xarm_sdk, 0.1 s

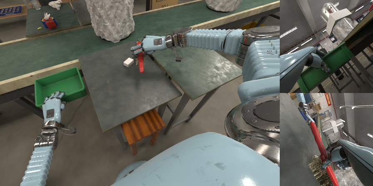R 627 -302 869, 51 5 -86, 30 92 23, 32, tips 16 67 127, 26 115 128, 7 115 128, -10 63 58, -22 62 51. L 629 178 725, 56 -17 -81, -79 17 -59, 0, tips 17 -79 124, 24 -98 128, 6 -95 126, -11 -93 122, -27 -96 105. Camera 123 -34 1299, 51 -27 -82, -46 -89 0
right.set_servo_cartesian([627.1, -302.1, 869.5, 164.9, 27.2, 154.9])
right.set_gripper_position(252)
right.move_thumb(16.4, 66.5, 126.5)
right.move_index(26.1, 115.0, 127.7)
right.move_middle(6.9, 115.2, 128.1)
right.move_ring(-9.9, 63.4, 58.1)
right.move_little(-22.1, 62.3, 50.7)
left.set_servo_cartesian([629.5, 178.5, 724.8, -144.2, -2.3, -103.8])
left.set_gripper_position(4)
left.move_thumb(16.6, -79.1, 124.3)
left.move_index(24.3, -97.5, 127.8)
left.move_middle(6.3, -94.6, 126.0)
left.move_ring(-10.9, -93.3, 122.4)
left.move_little(-27.3, -96.0, 105.4)

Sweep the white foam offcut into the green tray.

right.set_servo_cartesian([626.7, -302.2, 870.6, 164.9, 27.3, 154.9])
right.set_gripper_position(137)
right.move_thumb(17.2, 81.4, 123.6)
right.move_index(24.5, 101.0, 124.7)
right.move_middle(6.7, 101.5, 124.4)
right.move_ring(-10.3, 63.9, 58.0)
right.move_little(-21.4, 62.2, 50.3)
left.set_servo_cartesian([629.4, 177.5, 721.5, -143.8, -2.1, -103.7])
left.set_gripper_position(0)
left.move_thumb(16.7, -88.5, 121.3)
left.move_index(22.9, -88.3, 124.1)
left.move_middle(6.2, -93.2, 125.1)
left.move_ring(-11.0, -93.8, 122.3)
left.move_little(-26.7, -94.3, 104.5)
